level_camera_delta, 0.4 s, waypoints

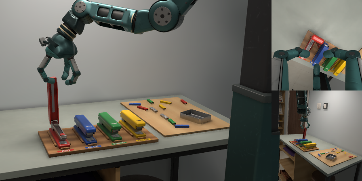R -233 287 1179, -4 99 10, 92 0 40, 41, tips 0 -29 137, 25 14 136, -25 14 136. Base. Camera 473, 1 25 97, 100 -3 0

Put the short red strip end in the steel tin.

R517571425518463499482t500509500i492495500m508495500 B500500500
